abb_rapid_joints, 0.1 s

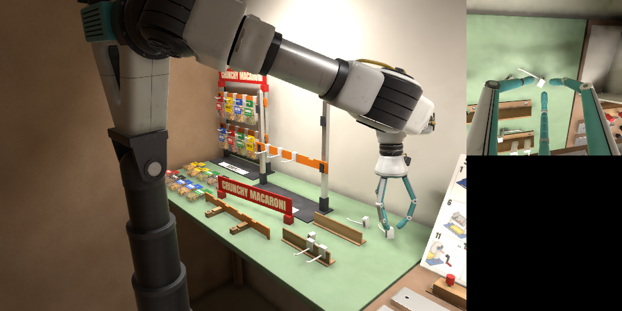R joints 58 40 -74 59 -114 80 -38, 577 -334 47, -9 -13 -99, -53 -83 16, 34, tips 0 -32 200, 17 10 200, -17 10 200. Torso joints 527. Base. Camera -286 -738 572, 58 75 -32, 78 -63 -6
MoveAbsJ [57.9,40.3,-74.0,58.9,-114.2,80.0,-38.2], vmax, fine, tool0;
g_MoveTo 34.3;
Set_thumb [0.0,-31.6,199.8];
Set_index [16.9,9.6,199.6];
Set_middle [-16.9,9.9,199.6];
Set_torso [527.0];
Set_base [0.0,0.0,0.0];

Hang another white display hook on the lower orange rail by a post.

MoveAbsJ [56.8,39.6,-74.2,56.9,-114.5,78.1,-38.9], vmax, fine, tool0;
g_MoveTo 34.7;
Set_thumb [0.0,-31.4,199.8];
Set_index [17.2,9.7,199.7];
Set_middle [-16.7,10.4,199.9];
Set_base [0.0,-0.1,0.0];
